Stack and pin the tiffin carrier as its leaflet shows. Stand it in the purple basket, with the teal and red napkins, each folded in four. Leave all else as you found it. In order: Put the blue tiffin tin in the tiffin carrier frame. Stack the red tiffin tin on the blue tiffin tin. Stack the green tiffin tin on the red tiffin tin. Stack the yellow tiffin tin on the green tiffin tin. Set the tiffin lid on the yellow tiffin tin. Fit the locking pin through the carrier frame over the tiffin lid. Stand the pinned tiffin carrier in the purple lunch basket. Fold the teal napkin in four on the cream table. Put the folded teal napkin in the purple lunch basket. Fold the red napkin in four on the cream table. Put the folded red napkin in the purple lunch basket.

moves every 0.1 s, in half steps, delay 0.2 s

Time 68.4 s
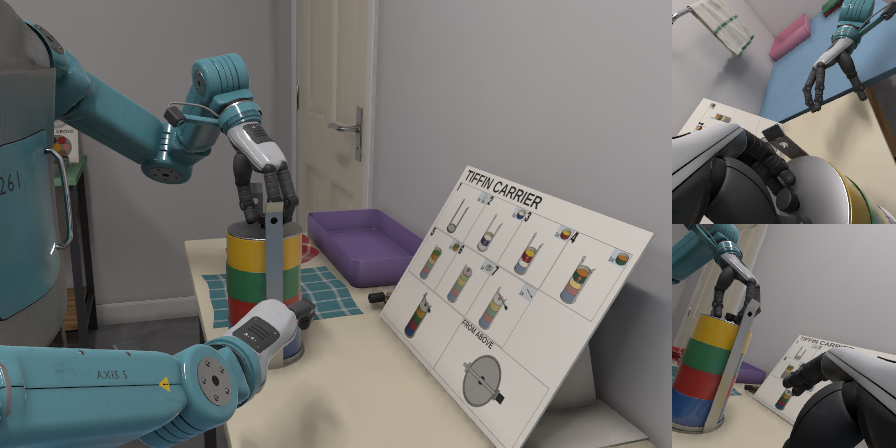C516 R476588412499570572558442557096t515489623i521603625m504604626e428538310 L470563467502600499427502568033t515479624i521431625m504431625e420552538

Lt500497501
Lt500496500
L500498500
L504484503t501496500
L511468508502502499500
L533468528505510497500t500499500
L556484550510516497500
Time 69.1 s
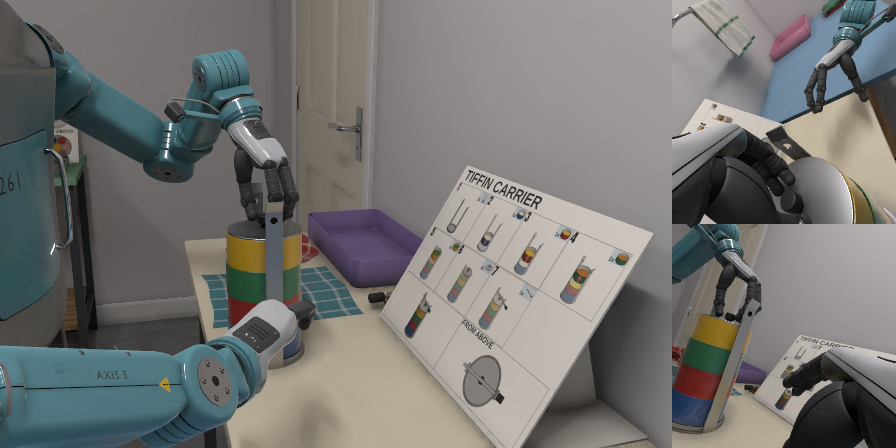C516 R476588412499570572558442557096t515489623i521603625m504604626e428538310 L471559468502600499427502569030t515476625i521431625m504431625e422550538

L569506563513518495500
L572526564515518494500
L567544560515518494500
L563558555513518495500
L559568553513518495500
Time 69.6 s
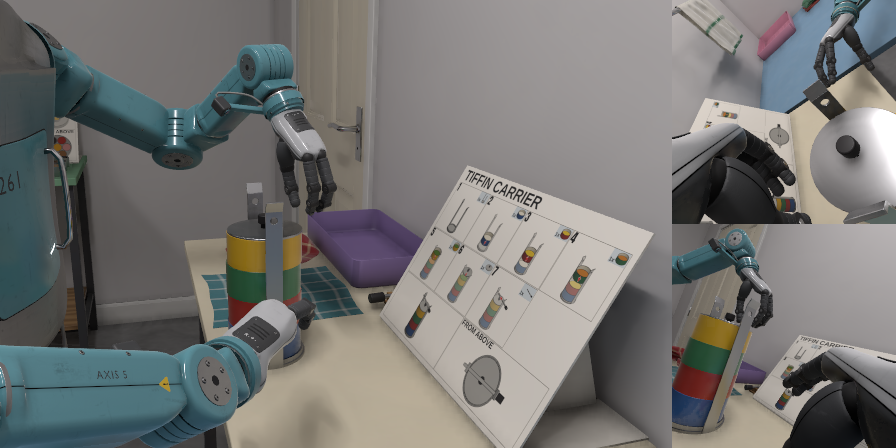C516 R476588412499570572558442557096t515489623i521603625m504604626e428538310 L488562483506599510439496579030t515476625i521431625m504431625e424545540

L556572552513518495500
L556572550512516493500
L555572548512516493500
L551568546513516495500
L546562541513514495500
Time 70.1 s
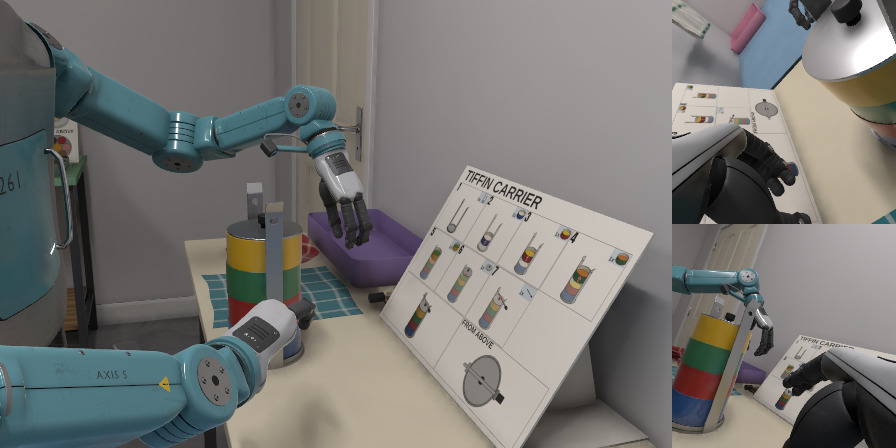C516 R476588412499570572558442557096t515489623i521603625m504604626e428538310 L504581498512597519452489587030t515476625i521431625m504431625e425547537

L534546530509512495500
L524530519507508496500
L512514510
L504504503
hold
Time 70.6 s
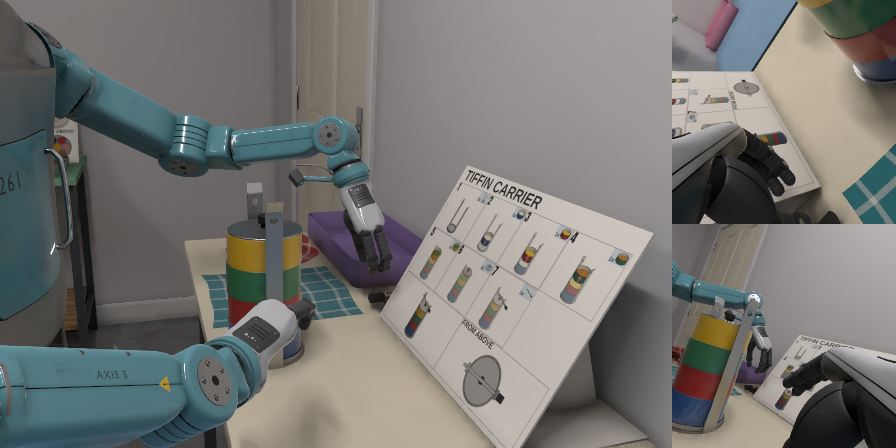C516 R476588412499570572558442557096t515489623i521603625m504604626e428538310 L512592505517595525460483590030t515476625i521431625m504431625e429547533

hold
L503516510
L508536519
L509550522500502500500
L510552524
L507548517
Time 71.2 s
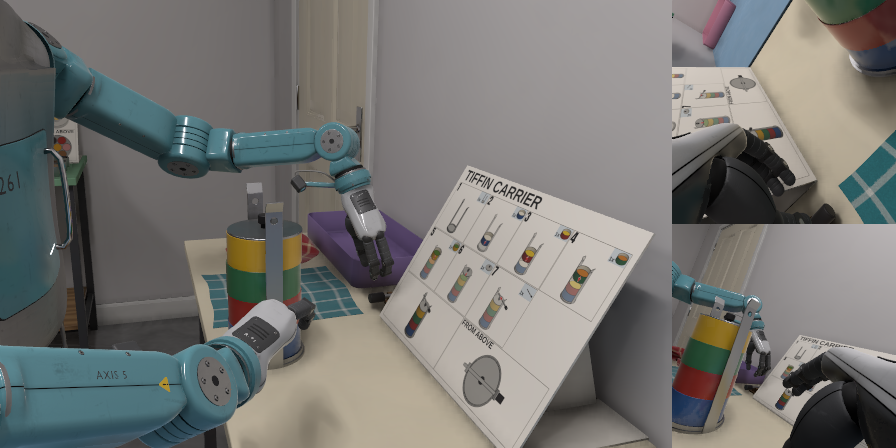C516 R476588412499570572558442557096t515489623i521603625m504604626e428538310 L513597508517595526460483590030t515476625i521431625m504431625e429548532

L504540507
L501536502
L500530500m500499501
L500518500
L500508500m501498501
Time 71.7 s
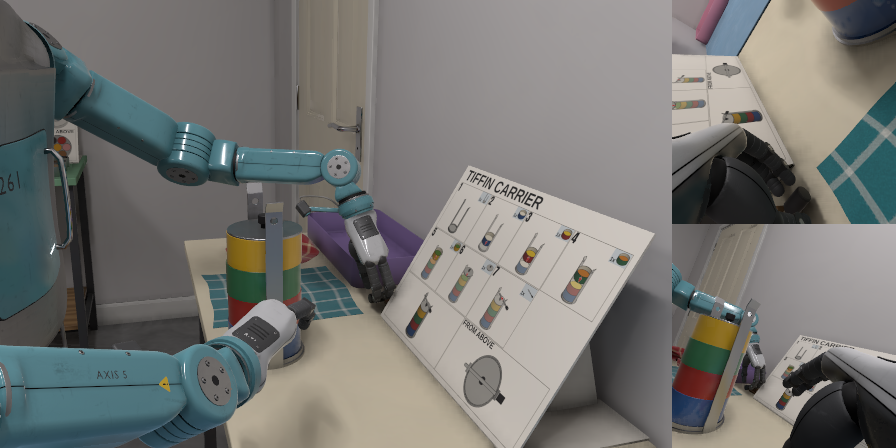C516 R476588412499570572558442557096t515489623i521603625m504604626e428538310 L514608511517595525461483590029t515476625i521431625m504432625e430551529

hold
L502502499500500500500t500497500i500501501m500502501
L502500499t500494500i500504500m500504500
Lm499505500
Lt500495500i500506500m500506500
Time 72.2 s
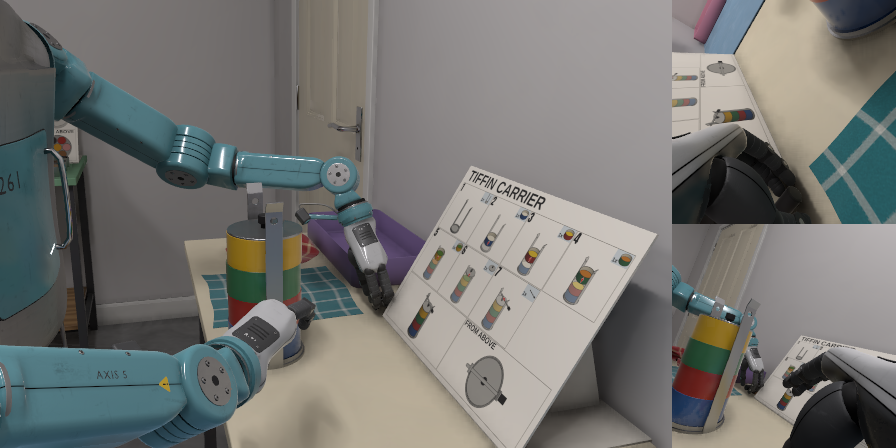C516 R476588412499570572558442557096t515489623i521603625m504604626e428538310 L514610511518595525461483591029t515475625i521431625m505433625e430551528

Lt500495500m500505500
Lt500495500i500505500m500506500
Lt500500499i500506500m500500499
Lt500501499i500506500
Lt500493498i500502499m500504498
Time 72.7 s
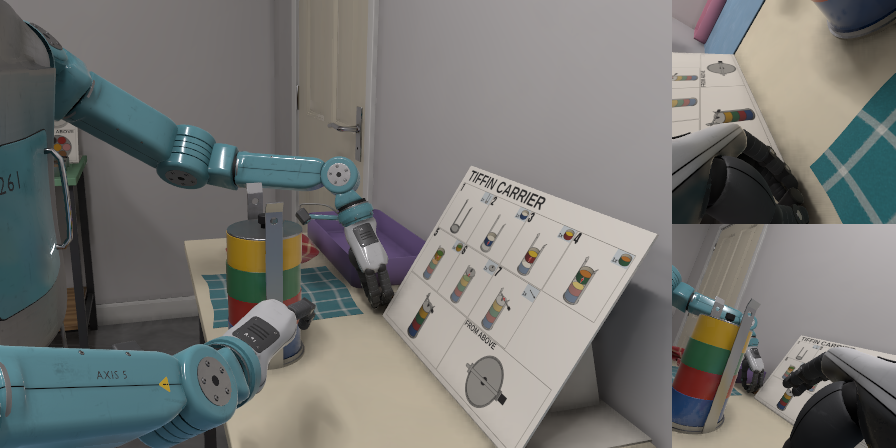C516 R476588412499570572558442557096t515489623i521603625m504604626e428538310 L515610511518595525461483590015t515469625i521439626m504439627e430551528

Lt501482495i499506497m500507498
Lt503474492i499511495m500509497
Lt503475491i499514494m501510496
Li499515494
Lt502477491
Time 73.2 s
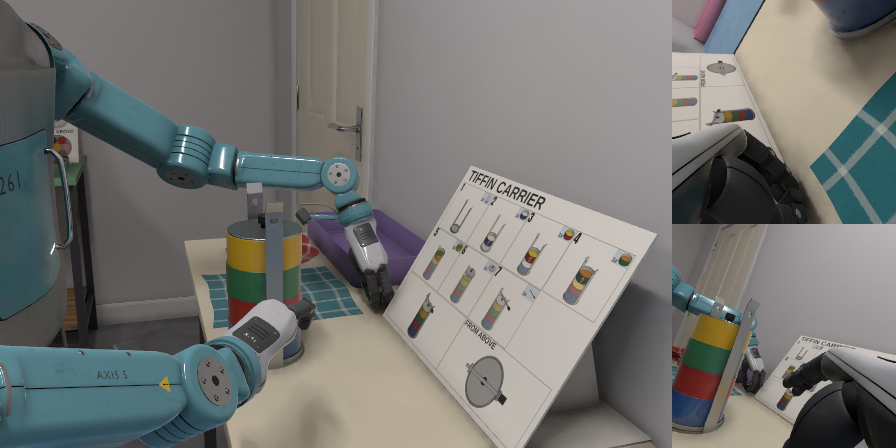C516 R476588412499570572558442557096t515489623i521603625m504604626e428538310 L515610511518595525461483590012t516466624i521440625m504439625e430551528

hold
Li500515494
hold
L500496500
L498480501
L499458503
L497432504500496500500
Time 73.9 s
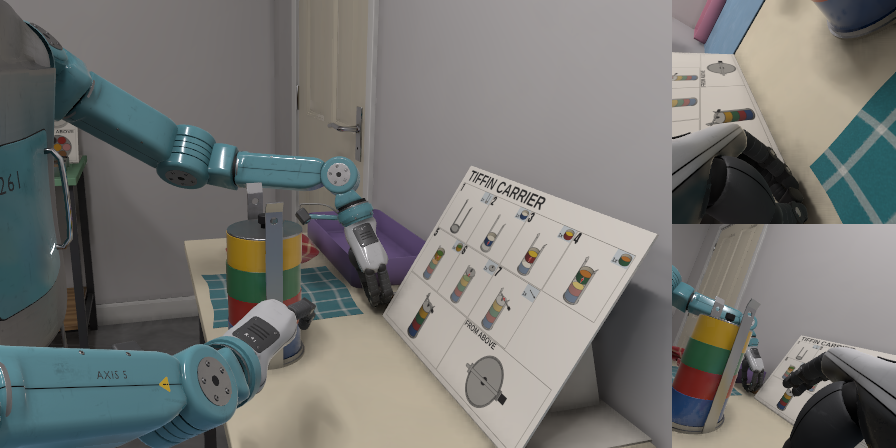C516 R476588412499570572558442557096t515489623i521603625m504604626e428538310 L514609511518595525461483590012t516466624i521440625m505440625e430551529

L494414501500490500500
L487410500500480500500
L482416496500470500500
L480422492500464500500
L481426490502464499500
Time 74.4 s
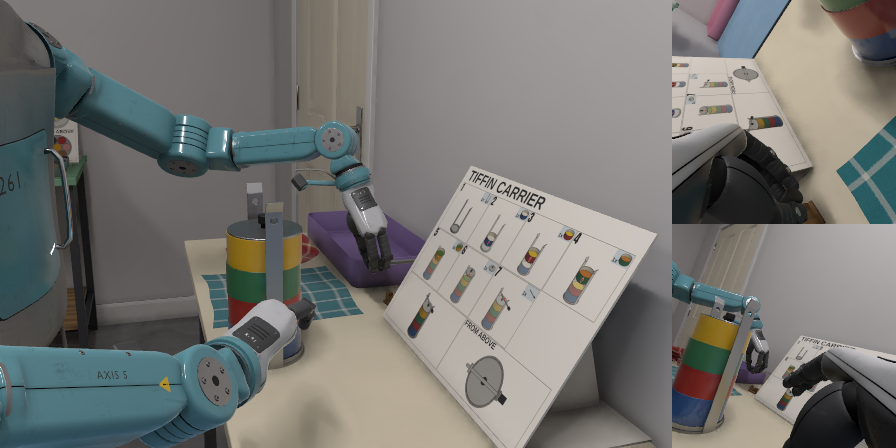C516 R476588412499570572558442557096t515489623i521603625m504604626e428538310 L513592511516595527454483587012t516466624i521440625m505439626e428547535

L483430484502464499500
L485436476500464500500m500511495
L489444465500464500500
L492452455503464501500
L496458446503464501500
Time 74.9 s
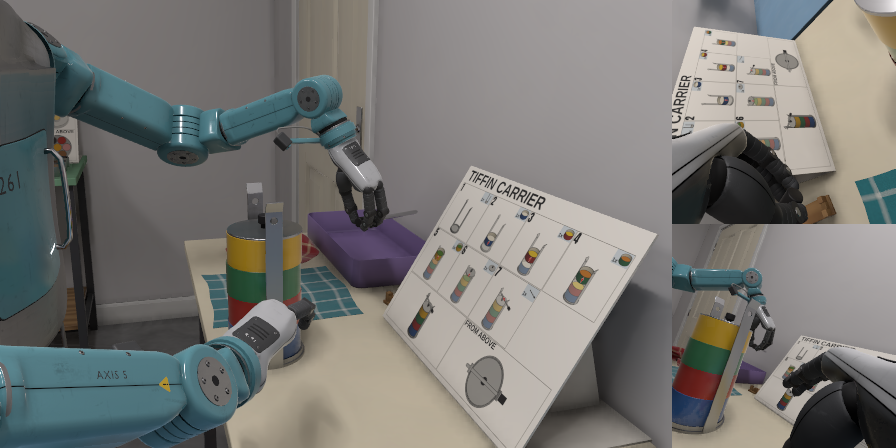C516 R476588412499570572558442557096t515489623i521603625m504604626e428538310 L508572508507595531428483567012t516466624i521440625m505440626e427543538

L497464438500464500500
L500470432500464500500
L500474428502464499500
L501474425502464499500
L501474425502466499500
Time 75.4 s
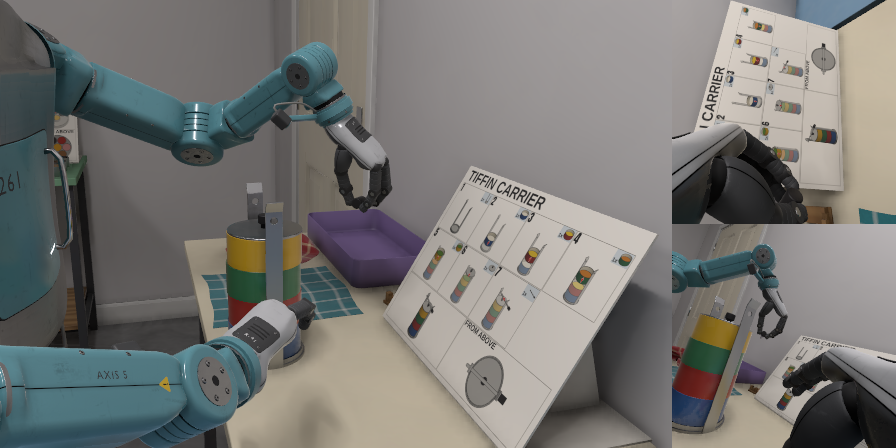C516 R476588412499570572558442557096t515489623i521603625m504604626e428538310 L506562493496594533410482539012t516466624i521440625m504440625e436541529

L503474424502466499500
L503476428502466499500
L502482443502472499500
L499488460502482499500e520476465
L499494480500492500500e511480487
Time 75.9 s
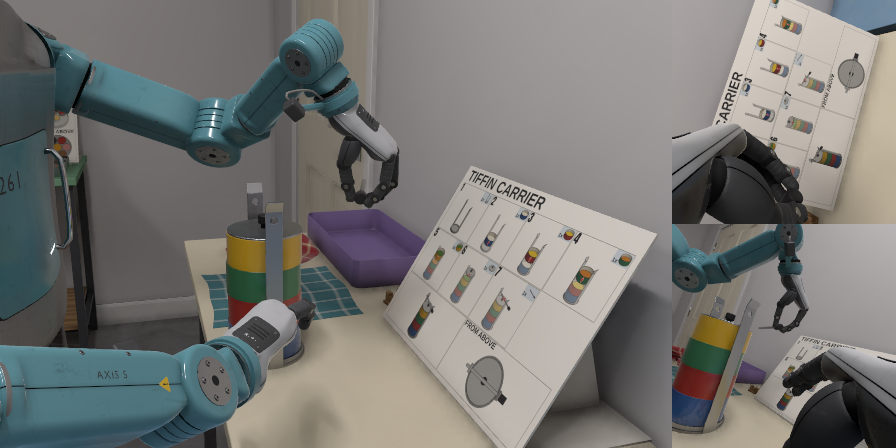C516 R476588412499570572558442557096t515489623i521603625m504604626e428538310 L506554471485594531402483505012t516466624i521440625m504440625e449537507

L502496495500498500500
hold
L500500500
R499500503500498500500 Lt501477492i499514495m500512495
R499500512 B500498497
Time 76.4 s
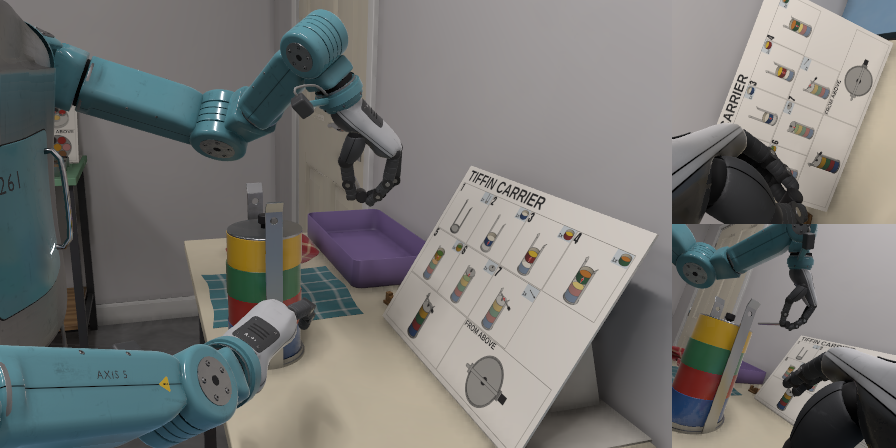C516 R476588412499570572558442557096t515489623i521603625m504604626e428538310 L506553468483594530402483499012t516466624i521440625m504440625e450534505

R499500523500496500500 B501495492
R497502533500494500500 B502492487
R498502539500494500500 B502491484
R498500539500494500500 B502491485
R497498533 B502492488
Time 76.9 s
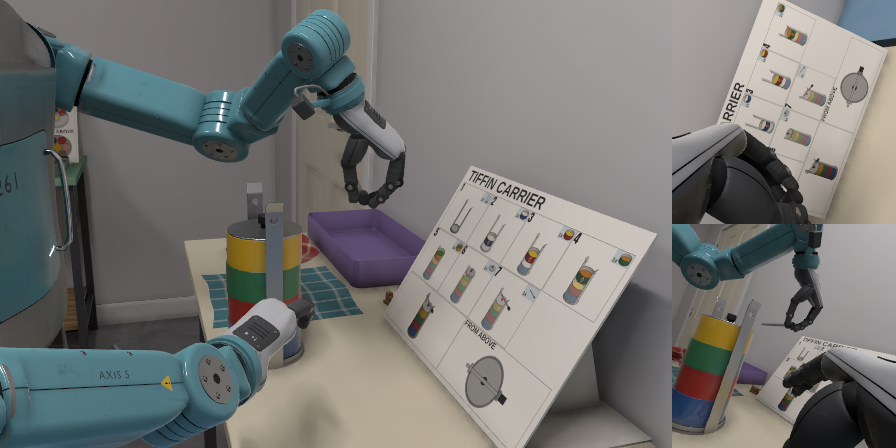C516 R476589412499570572558442557096t515489623i521603625m504604626e429540309 L508553461484594531402483502012t516467625i521440625m503440626e454534499

R498498522500498500500 B501495492
R498500510500498500500
hold
hold
hold
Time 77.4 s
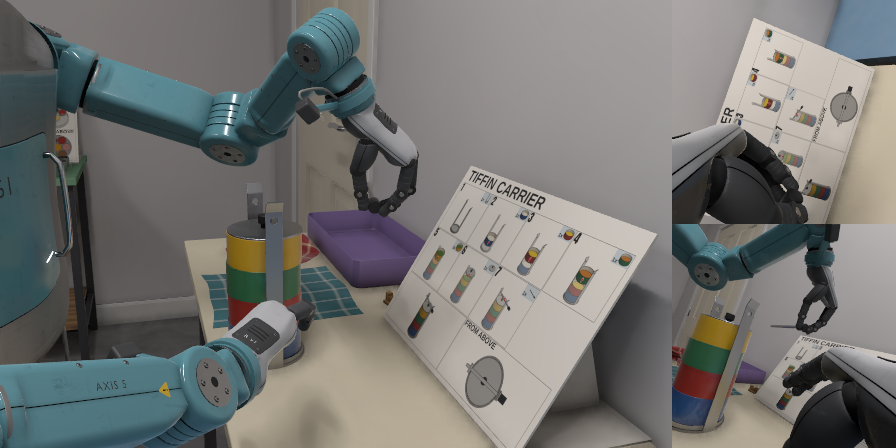C516 R476588411499570572558442557096t515489623i521603625m504604626e430541308 L509553454485594531402483506012t516467625i521440625m503440626e456534495

hold
hold
L498502479500492500500e505490484
L494504454500482500500e513480464
L491504426502474499500e518466443
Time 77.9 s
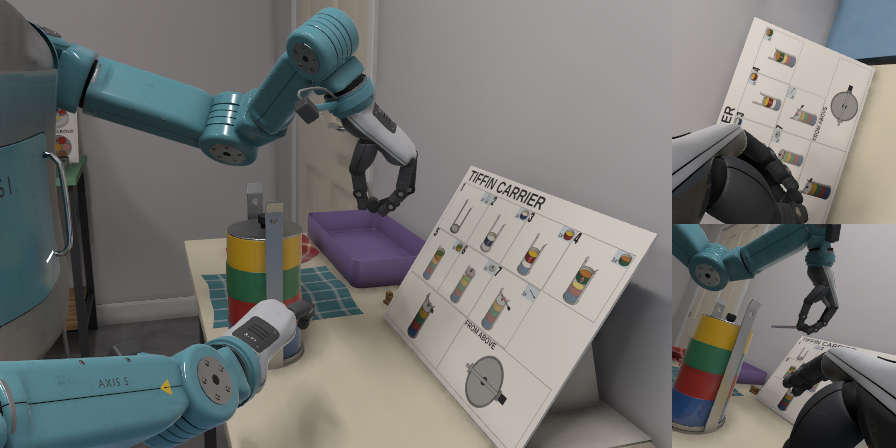C516 R476588412499570572558442557096t515489623i521603625m504604626e430541308 L509553454485594531402483505012t516467625i521440625m503440626e456534494

L488508409502468499500e518452427
L486508401502464499500t500477491m501511494e513444412
L483508398502462499500e503444402
L477508404500466500500e495450403
L468508413499472498500e489456415
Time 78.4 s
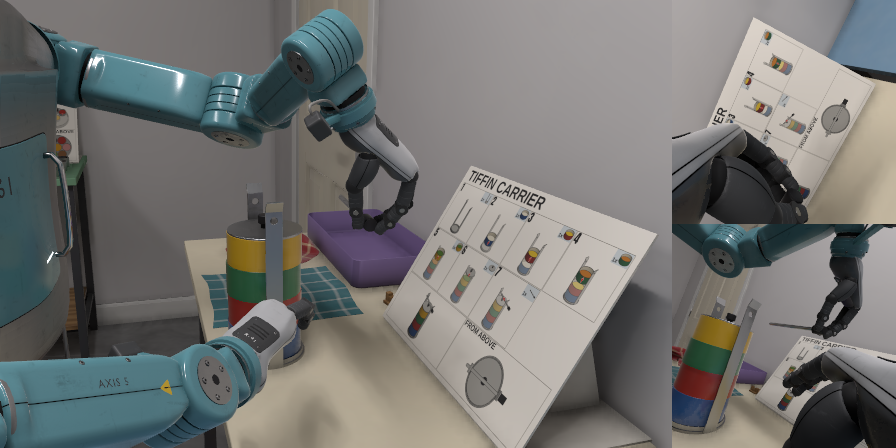C516 R476588412499570572558442557096t515489623i521603625m504604626e430541308 L506555432477593527404483477012t516467625i521440625m503441625e460521473

L457506430499482498500e488468443
L448504448499490498500e492478468
L450504465e497484486
L461504477e499488494
L479502491e500492500
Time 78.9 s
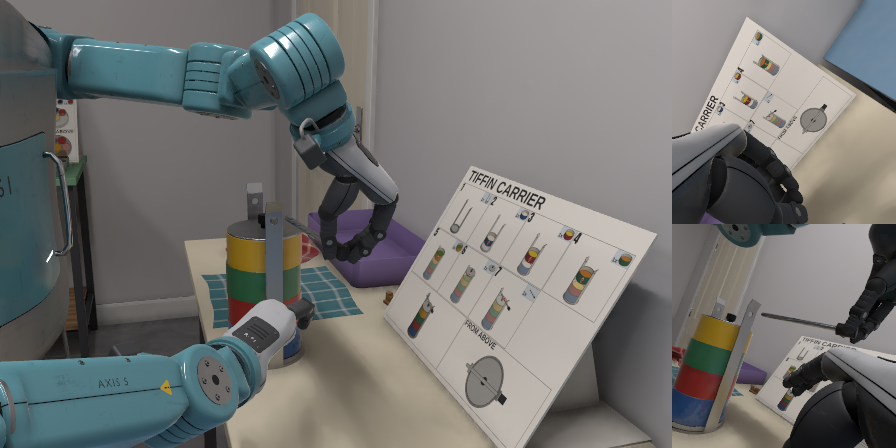C516 R476588412499570572558442557096t515489623i521603625m504604626e430541308 L495557412473594522410484460012t515467625i521440625m504440625e457513459

hold
L500500500
L500500500501500502500
hold
hold
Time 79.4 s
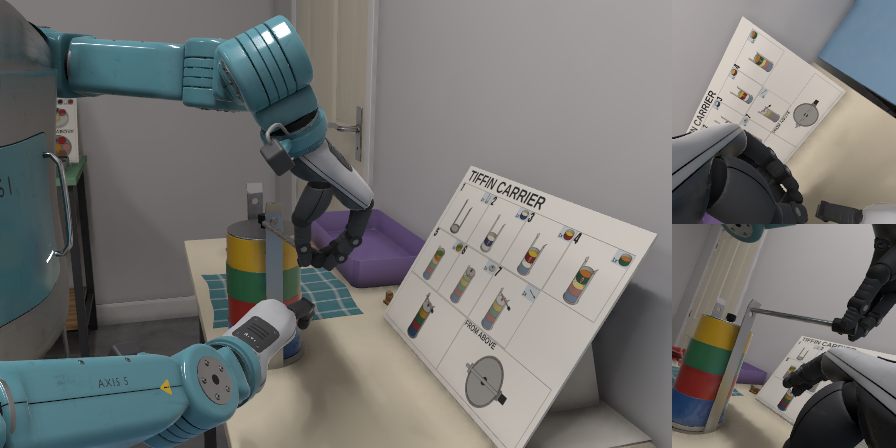C516 R476588412499570572558442557096t515489623i521603625m504604626e430541308 L491558410473594522410484460012t515467625i521440625m504440625e457512459

L497502504500508500500e503494514
L496504509500516500500e508486523
L495504512500518500500t499477492e509484529
L494504510500514500500e507488521
L496504505500508500500
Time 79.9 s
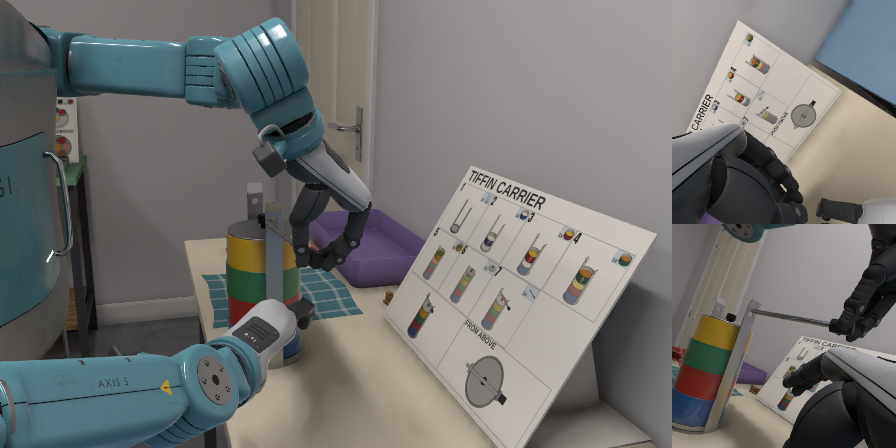C516 R476588412499570572558442557096t515489623i521603625m504604626e430541308 L490558412475594524407484466012t515467625i521440625m504440625e459510462

L498500501
hold
hold
L499500507503496501500
L498500514504494503500e501490506
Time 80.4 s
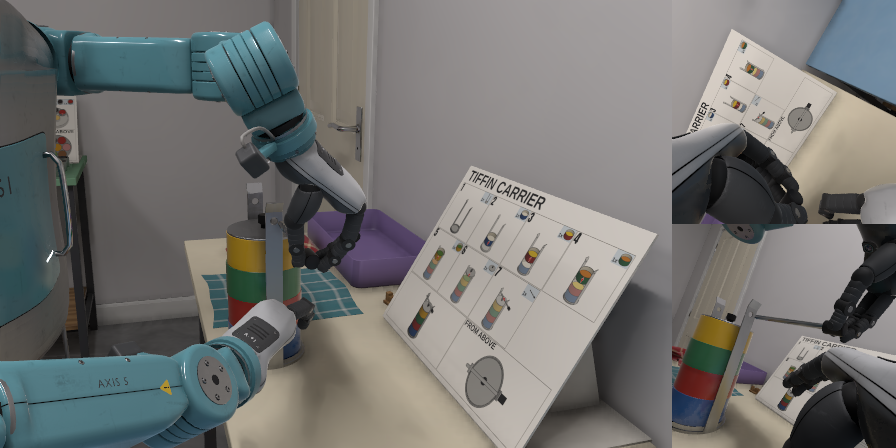C516 R476588412499570572558442557096t515489623i521603625m504604626e430541308 L490559413476594526406484471012t515467625i521441625m504441625e459510464

L496500518e503484514
L494500519e504484520
L489500526e504482529
L486500537e505480540
L484500547e505476552
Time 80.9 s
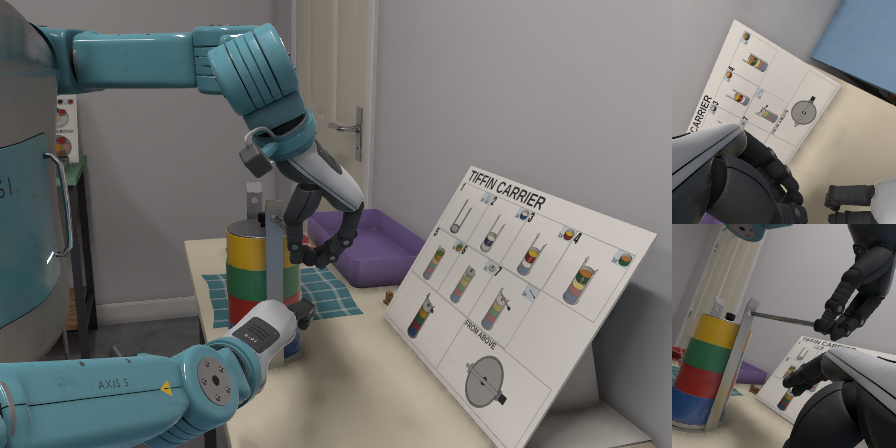C516 R476588412499570572558442557096t515489623i521603625m504604626e430541308 L489559416475593526406483469012t515467625i521441625m504441625e460507466

L481500555e504470554
L481498558e500464556
L479500554e497466551
L485500544m501511495e496474540
L489500531e497488533
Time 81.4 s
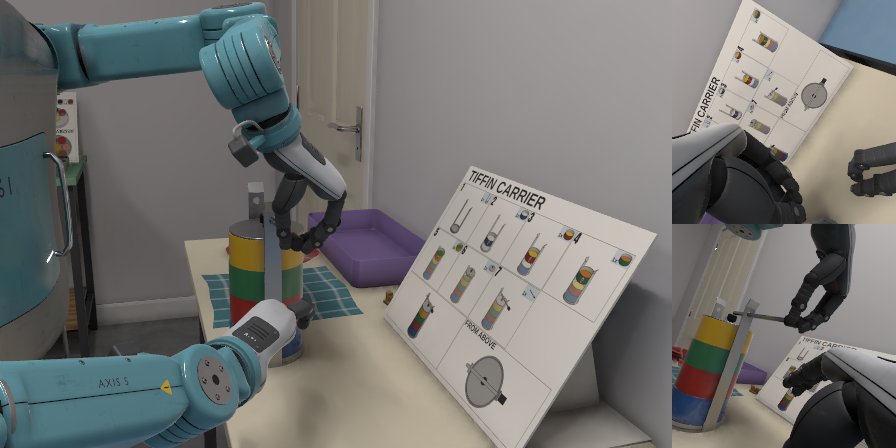C516 R476588412499570572558442557096t515489623i521603625m504604626e430541308 L484559430475593526406484469009t514466625i521442625m504442624e461500479

L493500517
hold
Lt502476490i500512495m501511495
hold
L499500503
L495500512500502500500
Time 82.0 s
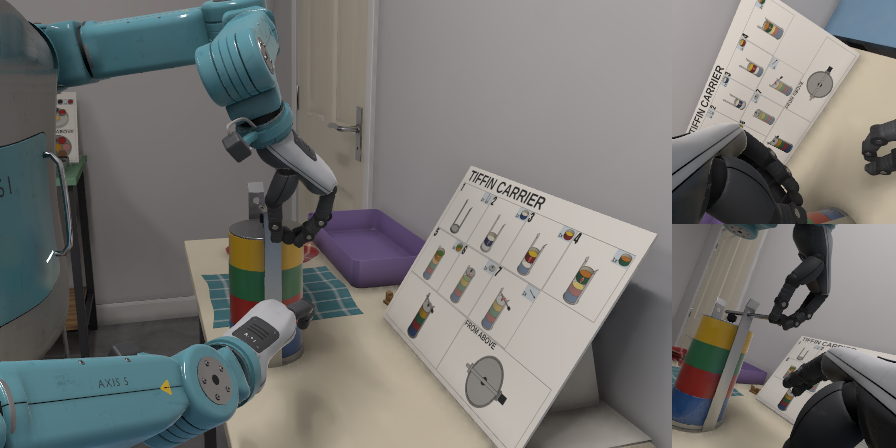C516 R476588412499570572558442557096t515489623i521603625m504604626e430541308 L482559435474593526407483469011t514468625i521442625m504442624e460497486

L490498523502504499500
L488498529
L488500529501502502500
L491502525501502502500e495490525
L491500523e494484519
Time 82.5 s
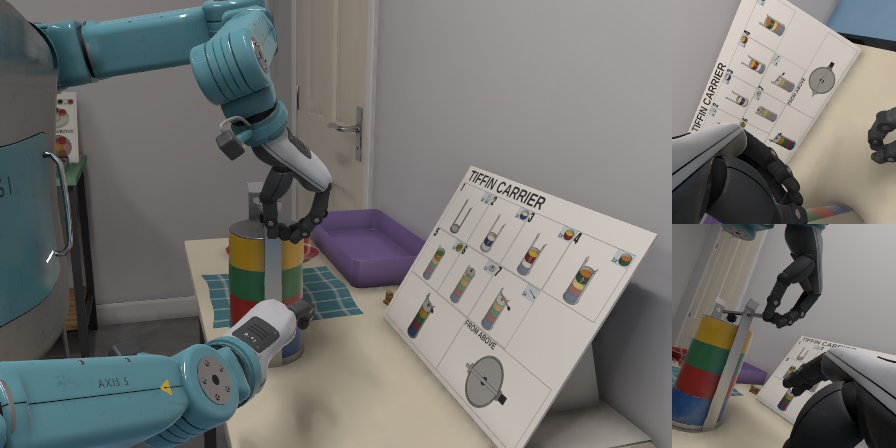C516 R476588412499570572558442557096t515489623i521603625m504604626e430541308 L480559439475593528406484470011t514468625i522442625m505442624e460496490

L492498524e493482517
L491500525e491480523
L489502531
L492500524
L496500514
